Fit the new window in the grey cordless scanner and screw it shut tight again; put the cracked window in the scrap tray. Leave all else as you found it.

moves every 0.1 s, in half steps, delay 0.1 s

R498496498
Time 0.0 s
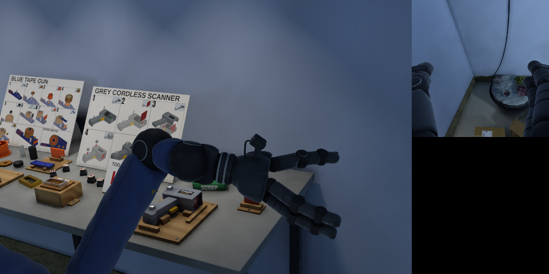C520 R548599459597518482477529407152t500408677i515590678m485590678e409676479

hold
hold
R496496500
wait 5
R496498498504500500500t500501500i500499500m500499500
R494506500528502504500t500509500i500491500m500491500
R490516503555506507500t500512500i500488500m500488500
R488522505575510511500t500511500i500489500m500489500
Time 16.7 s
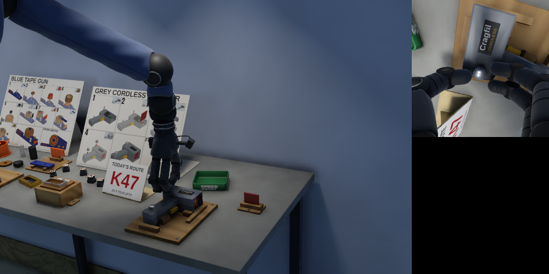C520 R462653580500600499460499408026t500475658i515523660m485523660e369509559

R498496498500600498500
R496496498500602498500e535468484
R498496498502602498500
R498496498502602500500
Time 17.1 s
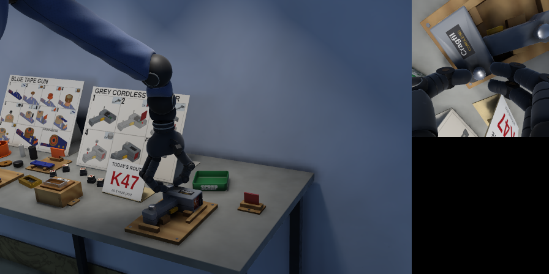C520 R462653580500600499408500461026t500475658i515523660m485523660e375501555

R498496498500600500500
R498494498500602500500
R498496498500602498500e545472479
R498496498500604498500
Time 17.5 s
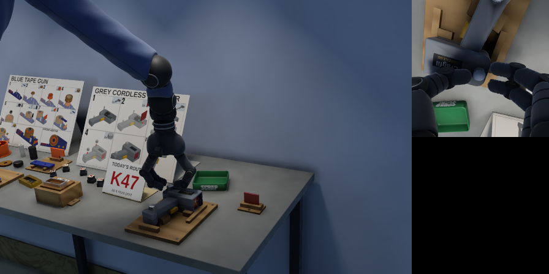C520 R462653580500600499406500534026t500475658i515523660m485523660e382493551

R498496498500606498500
R498498498502608498500
R498498498502594500500
R498500498500568500500
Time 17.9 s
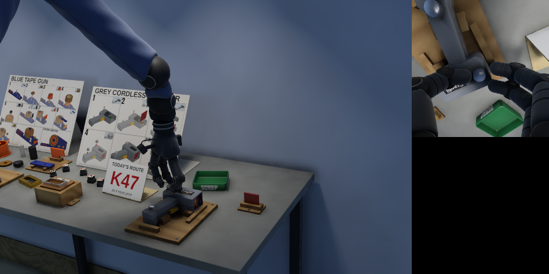C520 R462653580501600499456501590026t500475658i515523660m485523660e390486545

R500500498500540500500
R498500498500518500500
R498496498
hold
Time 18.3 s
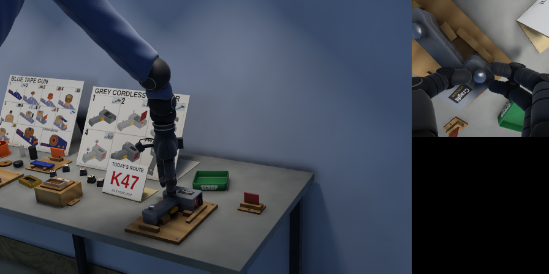C520 R462654580500600499482501598026t500475658i515523660m485523660e395484543

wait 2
Rt500503500i500496500m500497500
R500498498t500505500i500495500m500495500
R500498496i500495500m500495500
R500498496502500498500t500503500i500495500m500495500
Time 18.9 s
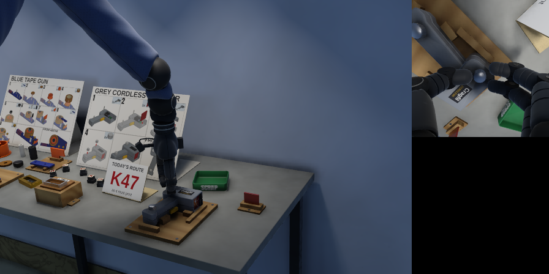C520 R462654580500600499481501598021t500477658i515521660m485521660e395484543

Rt500498500i500495500m500495500
Ri500495500m500495500
R500496498500498500500i500495500m500495500
Ri500495500m500495500
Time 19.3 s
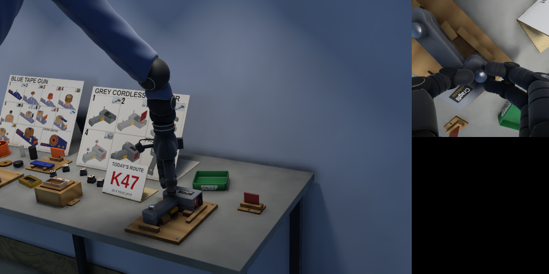C520 R462654580501600500481500598015t500478658i515515660m485515660e395484543

R498496498500498500500i500495500m500495500
R498496498500496500500i500495500m500495500
R498496498500486500500t500503500i500499499m500499499
R498498496500472500500t500505499i500499498m500499498
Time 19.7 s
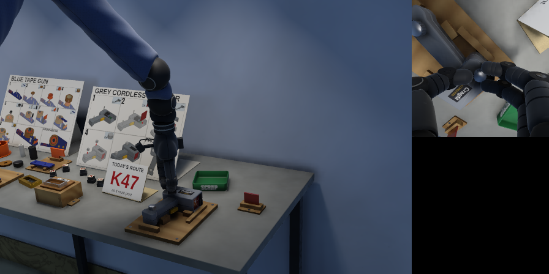C520 R462654580501600500479500598011t500477658i515510661m485511661e394484543

R498498496500440500500t500506498i500498498m500498498e489522519
R500496496500412500500t500505498i500497498m500497498
R500496498500398500500t500506498i500495498m500495498
R498498498500394500500i500494498
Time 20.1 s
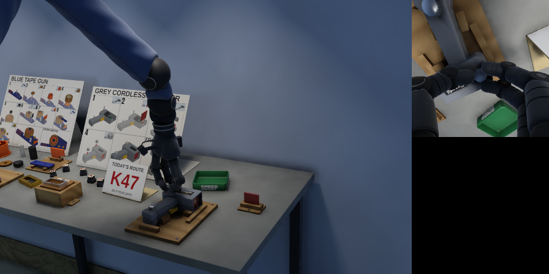C520 R462654580501600500442501581007t500481658i515511660m485510660e390487546

R498496498500394500500
R500496498500396500500e476542526
R500498498500396500500
R500498496498394500500
